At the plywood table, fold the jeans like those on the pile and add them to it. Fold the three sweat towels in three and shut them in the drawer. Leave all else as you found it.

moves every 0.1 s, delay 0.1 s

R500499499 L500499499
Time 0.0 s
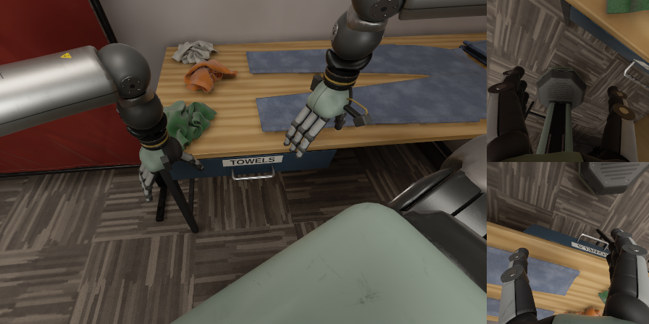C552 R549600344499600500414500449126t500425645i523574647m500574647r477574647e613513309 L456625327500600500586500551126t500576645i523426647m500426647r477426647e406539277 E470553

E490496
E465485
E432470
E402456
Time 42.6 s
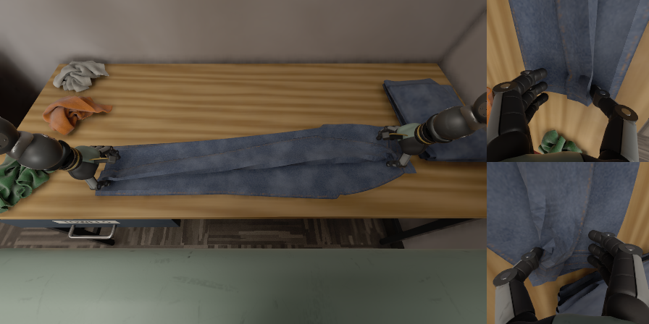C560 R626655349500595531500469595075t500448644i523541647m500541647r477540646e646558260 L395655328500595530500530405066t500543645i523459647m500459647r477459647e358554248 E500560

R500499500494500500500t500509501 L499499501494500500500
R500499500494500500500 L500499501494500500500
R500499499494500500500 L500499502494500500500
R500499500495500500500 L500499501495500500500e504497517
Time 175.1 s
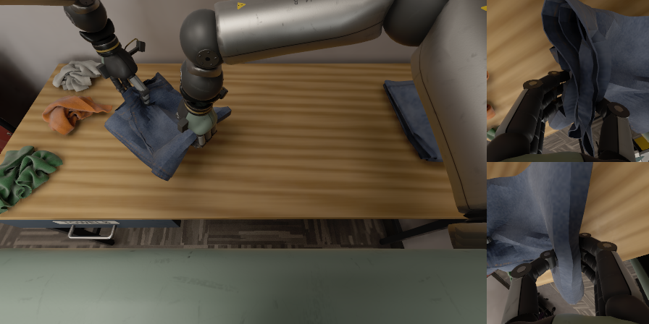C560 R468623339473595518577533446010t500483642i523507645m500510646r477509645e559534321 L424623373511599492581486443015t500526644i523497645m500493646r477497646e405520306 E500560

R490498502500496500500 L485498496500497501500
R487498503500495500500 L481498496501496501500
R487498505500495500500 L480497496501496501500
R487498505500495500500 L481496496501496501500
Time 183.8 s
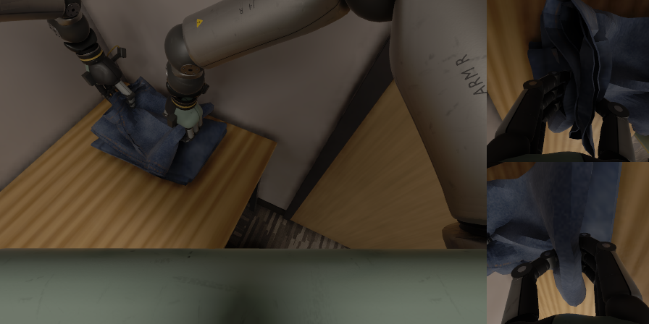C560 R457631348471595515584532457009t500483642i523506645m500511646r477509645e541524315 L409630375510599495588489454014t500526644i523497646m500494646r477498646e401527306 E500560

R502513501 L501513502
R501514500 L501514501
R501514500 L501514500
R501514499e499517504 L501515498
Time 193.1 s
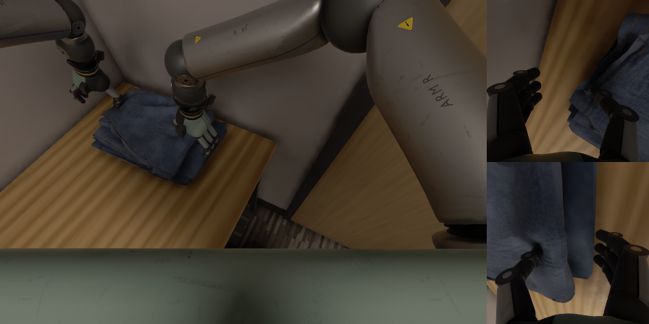C560 R464640346484598509588519456083t500450645i523551646m500551646r477551646e540534318 L382636385468593517593534490078t500545645i523449647m500449647r477449647e396536306 E500560

R500471494t500498500 L504472491500499500500t500506500
R500475491t500496500 L505476484500497500500t500508499
R499482491t500495500 L506482478500494500500t500508499
R499488492 L508488474499493500500
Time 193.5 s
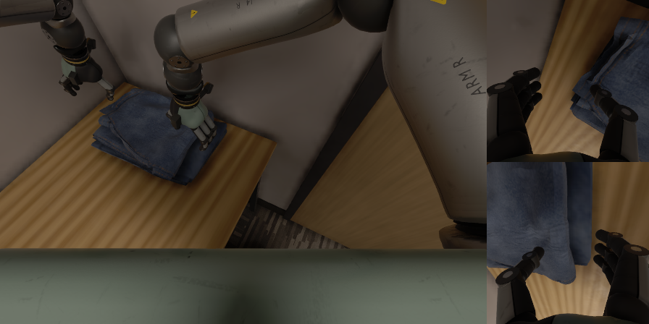C560 R464629344484598509588519456082t500451645i523551646m500551646r477551646e542526316 L383625381467593517594534492081t500547646i523449647m500449647r477449647e393529302 E500560

R500491492 L508492471499493500500
R500492492 L508493471500493500500
R500492491 L508493470500493500500
R500491490 L508493470500493500500
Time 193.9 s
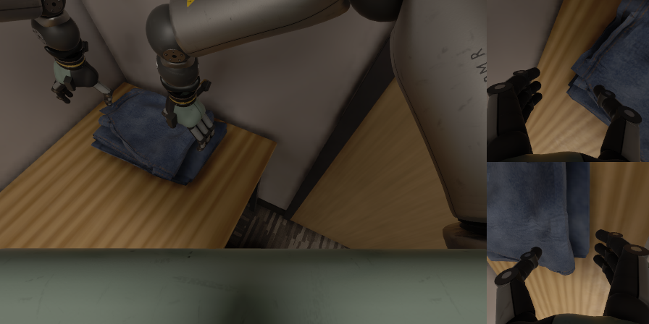C560 R463624341484598509588518456086t500448645i523551646m500551646r477551646e542524316 L387621369466593513594534502085t500552645i523449647m500449647r477449647e388526296 E500560

R500491490 L508494471500493500500
R500492490 L508494471499493500500
R500492490 L508494470499493500500
R499492491 L508493471500493500500e496493491
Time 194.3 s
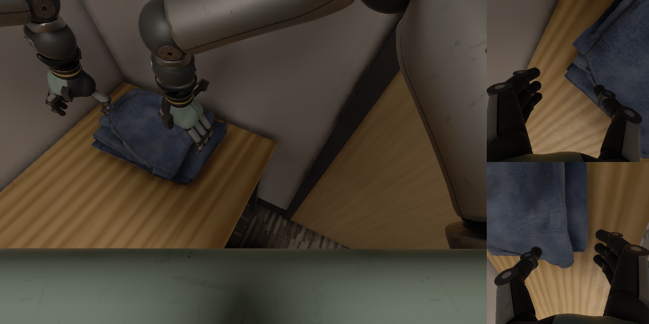C560 R463621337484598509588518456086t500448645i523551646m500551646r477551646e543521315 L390618357465593509593534512086t500552645i523449647m500449647r477449647e383525291 E500560

R499492490 L508493471500493500500e499488492
R500492489 L508494471499493500500e500487493
R500493491 L507495474499494500500e501488494
R500494493 L506495478500495500500e502489495
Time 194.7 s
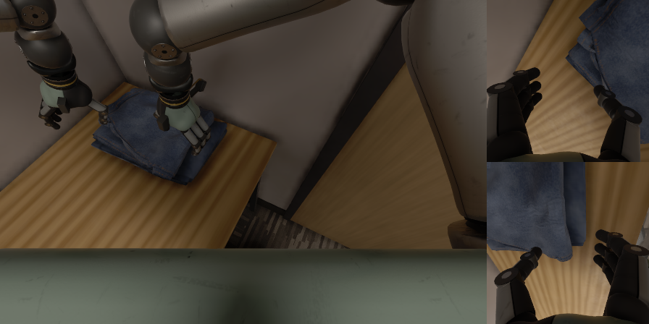C560 R462617333484598509588518456086t500448645i523551646m500551646r477551646e543519314 L393616344464593506591534522086t500552645i523449647m500449647r477449647e381520286 E500560

R500495494 L505496484500496500500
R501496496 L503497489
R501498498 L502498494499499500500
hold
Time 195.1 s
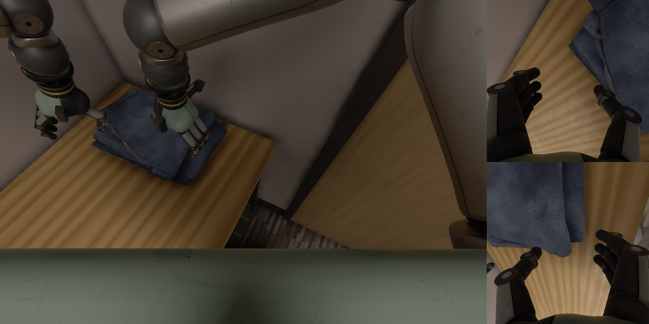C560 R462616331484598509588518456086t500448645i523551646m500551646r477551646e543518314 L395615337464593504590534527086t500552645i523449647m500449647r477449647e380517283 E500560

hold
hold
L501499498
R501499498
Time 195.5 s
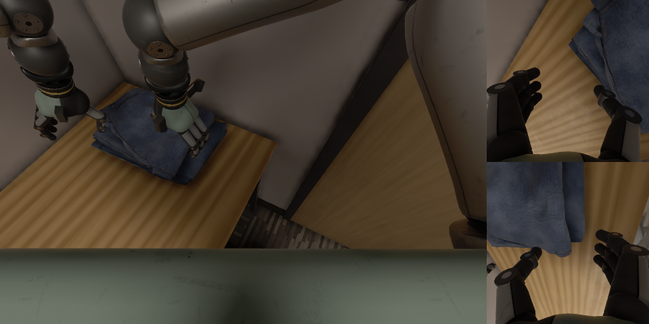C560 R462616331484598508588518456086t500448645i523551646m500551646r477551646e543518314 L395615337464593503590534527086t500552645i523449647m500449647r477449647e381517283 E500560

hold
hold
Rt500501500i500499500m500499500r500499500
R501502502501500501500t500504500i500496500m500496500r500495500
R500506505502500503500t500505500i500495500m500495500r500494500
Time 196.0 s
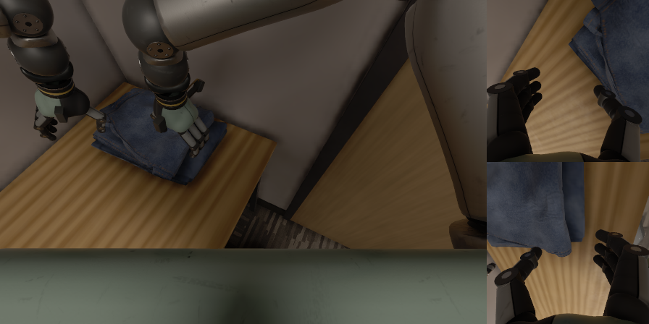C560 R462616331484598509588519456085t500448645i523551646m500551646r477551646e543518314 L395615337464593503590534527086t500552645i523449647m500449647r477449647e381517283 E500560

R500512508502500504500i500495500m500495500r500494500
R500515510503500506500i500495500m500495500r500494500
R500516512503500507500t500502500i500495500m500495500
R500516512503500506500i500496500m500495500
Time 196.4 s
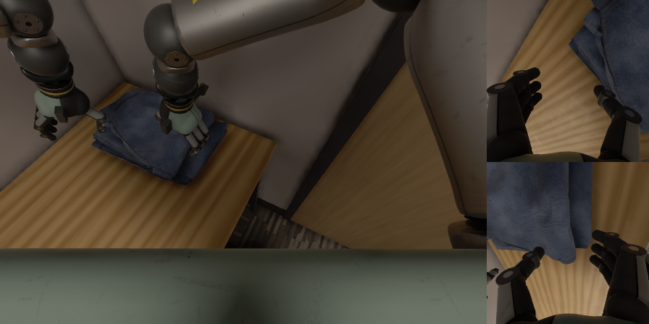C560 R461621335477596512586526456075t500452645i523545646m500545646r477543646e546522316 L395615337464593503590534527086t500552645i523449647m500449647r477449647e381517283 E500560

R499517512503500506500t500503499i500497500m500497500
R499516511503500507500t500504499
R500517510504500507500t500504500
R499518509503500506500i500498500m500498500r500498500
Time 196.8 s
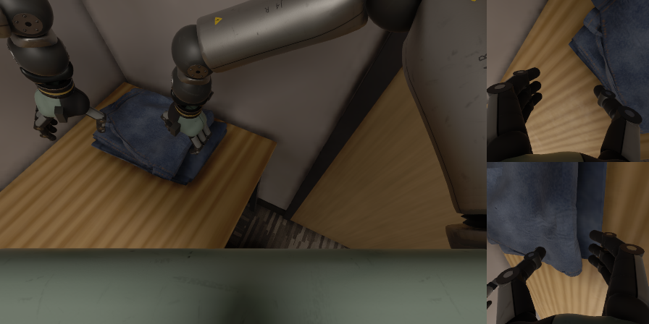C560 R460629341468593516583536458069t500455645i523541646m500541646r477542646e551528319 L395615337464593503590534527086t500552645i523449647m500449647r477449647e381517283 E500560

R498519507502500503500t500508500i500495500m500495500r500495500
R497519505t500501500i500500501m500500501r500499500e492511501
R496516502i500501500m500501500r500501500e493511501
R497514501e494511501
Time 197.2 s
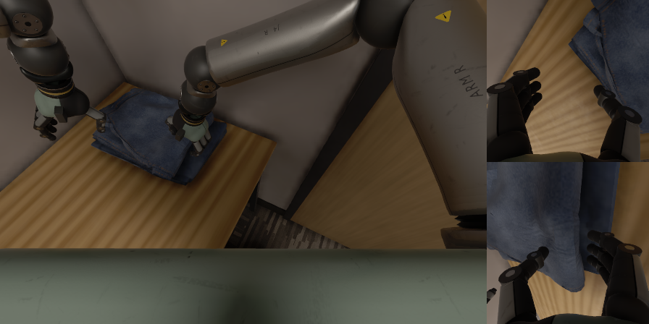C560 R458638344464592519582540459063t500459645i523539647m500539647r477539646e551535320 L395614337464593503590534527086t500552645i523449647m500449647r477449647e380517283 E500560

R499511500
R500507500
hold
hold
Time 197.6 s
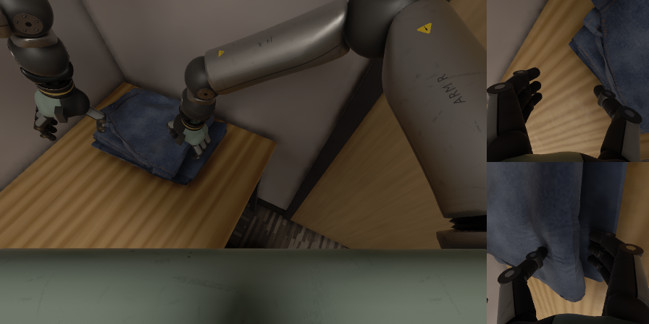C560 R458642345464592519582540459065t500458645i523541646m500541647r477541646e549538321 L395615337464593503590534527086t500552645i523449647m500449647r477449647e380517283 E500560

hold
R501500499
hold
R500500499
R500500499
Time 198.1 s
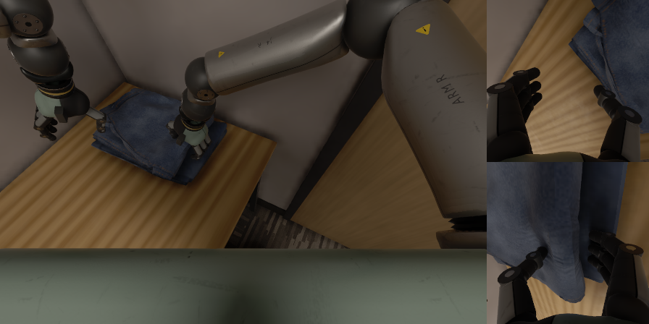C560 R457642345464592519582540459065t500458645i523541646m500541647r477541646e549539321 L395615337464593503590534527086t500552645i523449647m500449647r477449647e380517283 E500560

hold
R501500499
R500501499
hold
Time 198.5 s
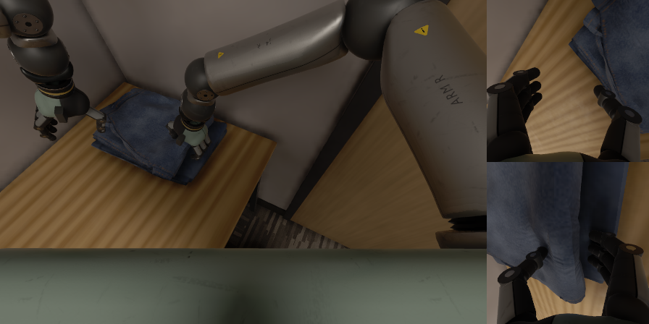C560 R457643345464591519582540458065t500458645i523541646m500541646r477541646e548539321 L395615337464593503590534527086t500552645i523449647m500449647r477449647e380517283 E500560

hold
hold
R501500499m500501500
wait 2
R500500500t500504500i500497500m500497500r500496500
Rt500505500i500495500m500495500r500495500
R499501500t500505500
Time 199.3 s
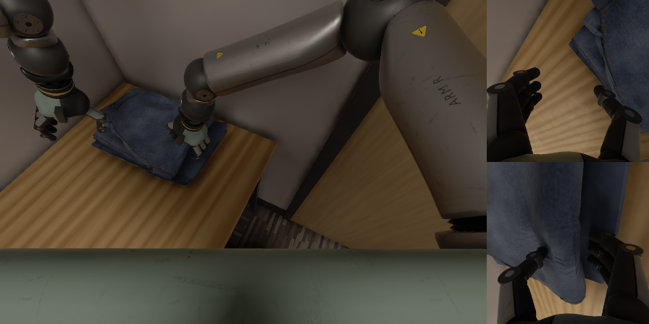C560 R457643345464592519582540458063t500459645i523539646m500539646r477539646e548539321 L395615337464593503590534527086t500552645i523449647m500449647r477449647e380517283 E500560

Rt500505500i500495500m500495500r500495500
R500500500t500505500i500495500m500495500r500495500
R499500500t500505500i500495500m500495500r500495500
Rt500505500i500495500m500495500r500495500
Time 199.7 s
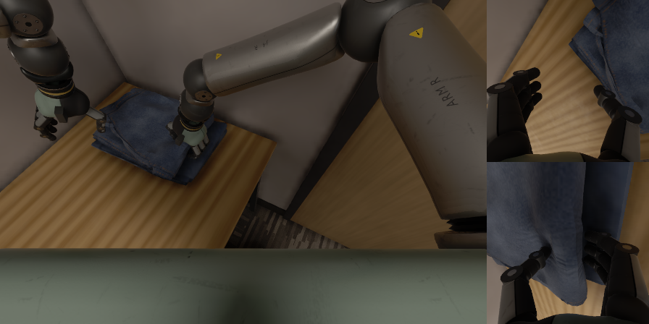C560 R456644345464592519582540459052t500463645i523534646m500533646r477533646e547540321 L395615337464593503590534527086t500552645i523449647m500449647r477449647e381517283 E500560

R500499500t500505500i500495500m500495500r500496500
R500500500t500505500i500495500m500495500r500496500
R499501500t500505500i500495500m500495500r500496500
R499501500t500505500i500495500m500495500r500496500
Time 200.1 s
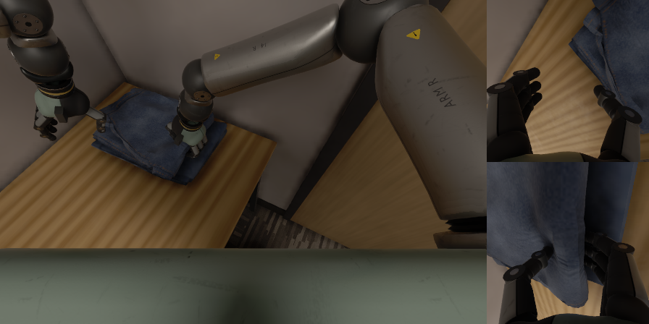C560 R456644346464591519582540459043t500467645i523528646m500528646r477529646e547540321 L395615337464593503590534527086t500552645i523449647m500449647r477449647e381517283 E500560

R499501500t500505500i500495500m500496500r500496500
R499501500t500505500i500495500m500495500r500496500
R499501500t500505500i500495500r500496500
Rt500505500i500495500m500495500r500496500
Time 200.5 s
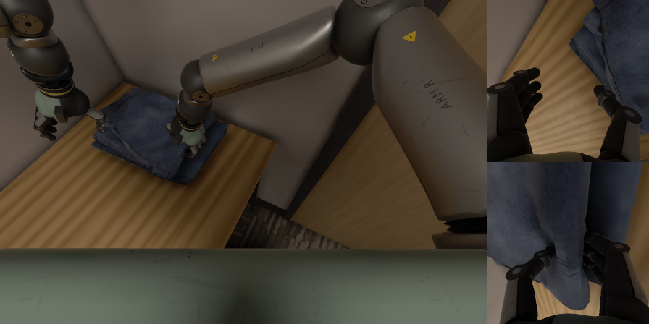C560 R455644346464591519582540459034t500471645i523523647m500523646r477525646e546541320 L395615337464593503590534527086t500552645i523449647m500449647r477449647e380517283 E500560

R499500500t500506500i500495500m500495500r500495500
Ri500495500m500495500
R499501500t500501500i500494500m500495500r500495500
R499501500t500500499i500494500m500494500r500495500
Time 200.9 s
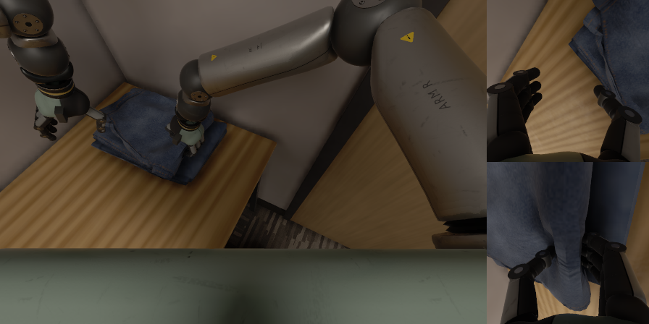C560 R454644347464592519582540459029t500473646i523519647m500520647r477523647e545541321 L395615337464593503590534527086t500552645i523449647m500449647r477449647e380517283 E500560

R499500500i500494499r500494499
Ri500493499m500493499r500494499
Ri500493499m500493499r500494499
R500500499t500501500r500494500
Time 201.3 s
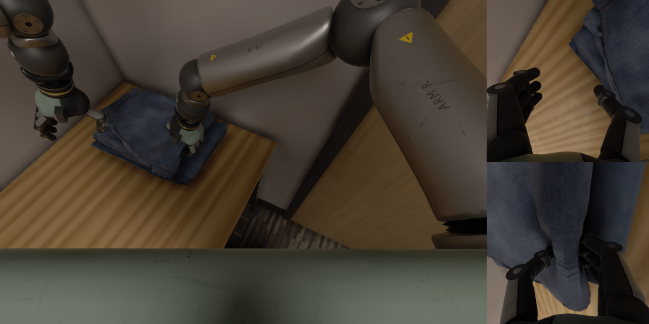C560 R454644347464592519582540459027t500471645i523515647m500516647r477520647e545541320 L395615337464593503590534527086t500552645i523449647m500449647r477449647e380517283 E500560

Rt500501500i500494500m500494500
Ri500494500m500494500r500494500
Ri500494499m500493499r500493499
R499500499i500493499m500492499r500493499
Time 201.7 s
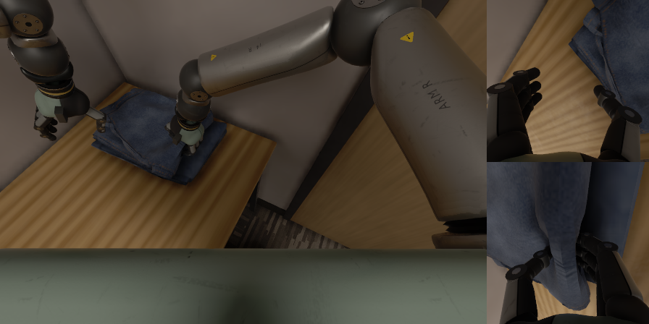C560 R454644347465592519582540459025t500470645i523510647m500512648r477516648e545541321 L395615337464593503590534527086t500552645i523449647m500449647r477449647e380517283 E500560

Rt500502499i500494499m500492499r500493499
Ri500494499r500493499
Rt500502499i500494499m500493499r500493499
Rt500501499m500493499r500493499
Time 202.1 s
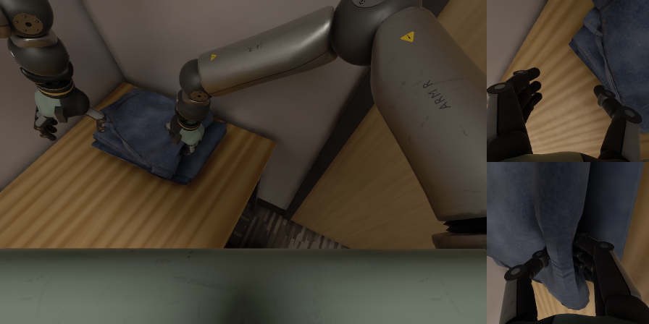C560 R454644347464592519582540459021t500468645i523505647m500506647r477511647e545541321 L395615337464593503590534527086t500552645i523449647m500449647r477449647e380517283 E500560

Ri500495500
Rt500501500r500495500
R500499499t500501500r500495500
R502498498t500501500r500495500
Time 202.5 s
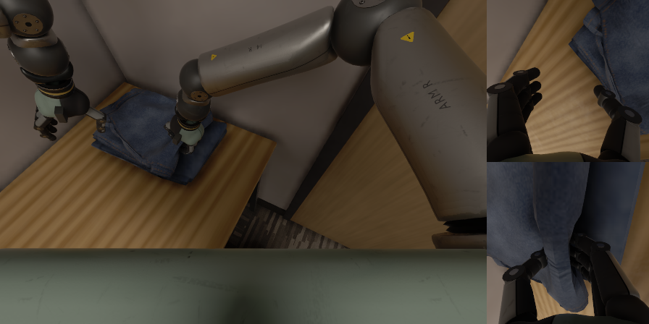C560 R454644347464592519582540459019t500465645i523503648m500503647r477506647e545541320 L395615337464593503590534527086t500552645i523449647m500449647r477449647e380517283 E500560

R504498497m500498499r500499499
R507497496t500511497i500493496m500494497r500496497
R509497496t500520495i500489494m500490495r500492495
R509497495t500524493i500488494m500488494r500489495
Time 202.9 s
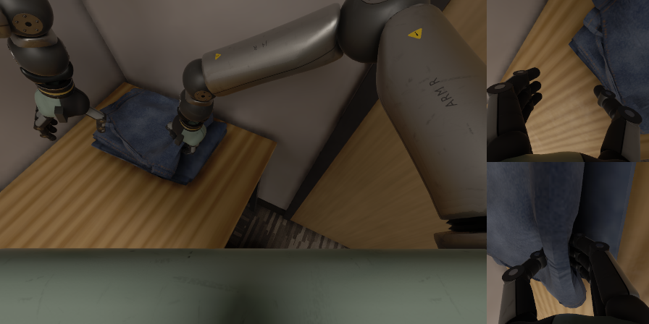C560 R457643345464591519582540458018t500465645i523500647m500502647r477504646e547540321 L395615337464593503590534527086t500552645i523449647m500449647r477449647e381517283 E500560

R510498495r500491496
R511498495t500521494m500489495
R510498496t500521494m500489495r500493497
R509499496
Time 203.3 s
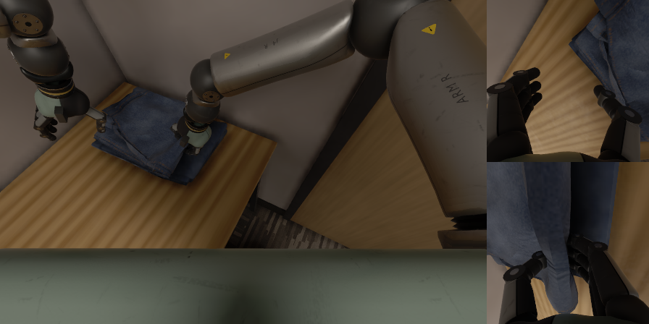C560 R460643344464591519581541458014t500468644i523498645m500500646r477500644e551539321 L395615336464593503590534527086t500552645i523449647m500449647r477449647e381517283 E500560

R508499497
R506499497
Rt500522494
R503499498
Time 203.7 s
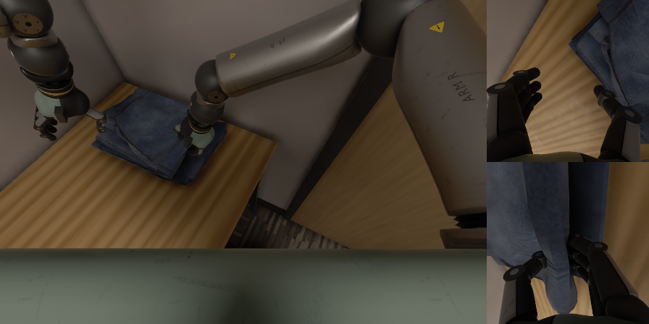C560 R462643343464591519581541459014t500468644i523498645m500500646r477499645e553538321 L395615336464593503590534527086t500552645i523449647m500449647r477449647e381517283 E500560

hold
hold
R503499498
R504498497499500499500t500516496i500500499m500497498r500501500
R505498497499500498500t500499500i500525504m500522503r500522504
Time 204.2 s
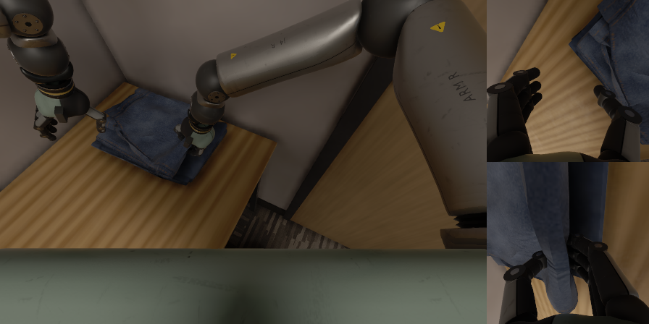C560 R463643343464592519582540458014t500468645i523498645m500500646r477499645e553538321 L395615336464593503590534527086t500552645i523449647m500449647r477449647e381517283 E500560

R504498497499500498500t500483501i500545502m500539502r500545503
R504499497499500498500t500478500i500548499m500541500
R504498498499500498500t500477499i500535496m500532497r500529498
R503499498499500498500t500488499i500517497m500520497r500518497
